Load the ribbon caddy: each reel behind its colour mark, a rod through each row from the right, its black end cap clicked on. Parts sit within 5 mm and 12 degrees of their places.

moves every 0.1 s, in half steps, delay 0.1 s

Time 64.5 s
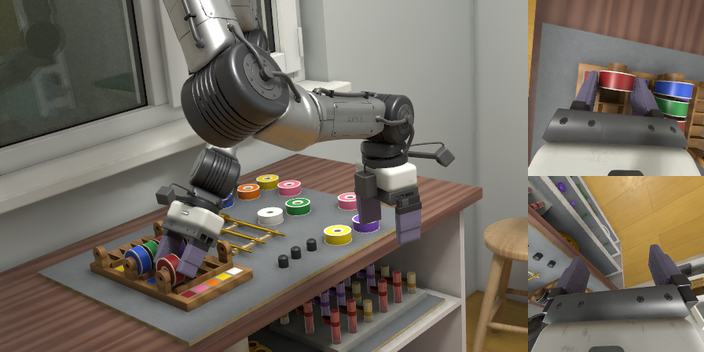C518 R536623542500600500543500410094e484551484 L445643566454576455430500571053e482567656

hold
L499502502
hold
hold
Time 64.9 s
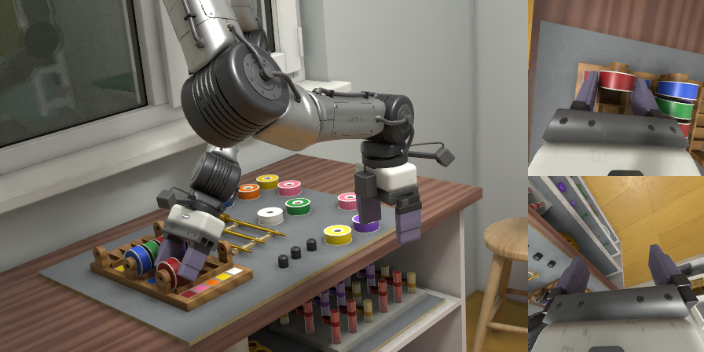C518 R536623542500600500543500410094e484551484 L446644566454576455430500571053e482567655

L500500500500500500510
L500500500500500500507
hold
hold
L500496500
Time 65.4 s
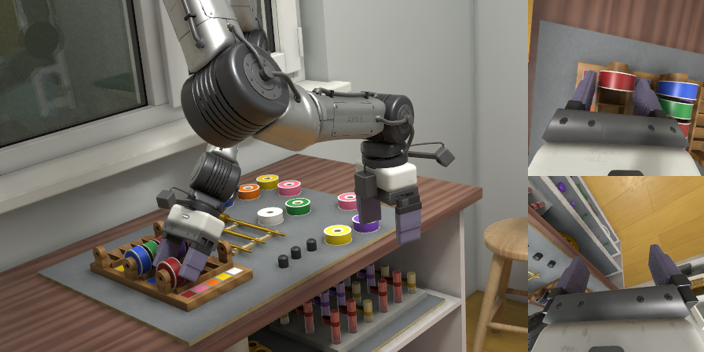C518 R536623542500600500543500410094e484551484 L446644566454576455430500571060e482567655

L503482504
L512466513503500499500
L531458532509500491500
L551460553515500483500
